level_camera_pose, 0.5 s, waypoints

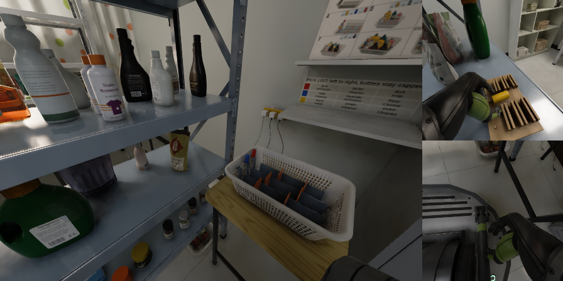R 146 965 28, -27 82 -50, 3 53 85, 36, tips 15 21 124, 24 72 125, 6 72 125, -10 41 66, -21 39 59. L -878 468 49, -38 86 33, 71 5 70, 19, tips 15 -23 124, 15 -71 125, 6 -44 75, -10 -40 66, -21 -39 60. Base. Head -29 29. Camera 1286, 0 48 88, 100 0 0
R537741257473582450503553585036t500500500i500500500m500500500r500500500l500500500 L280617262462586533571505570019t500500500i500500500m500500500r500500500l500500500 B500500500 E500500

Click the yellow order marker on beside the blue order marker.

R536741257472582450503553585036m500500499 L280618262462587532571505570000t501480497i502519497m500500497r500500497l501500497
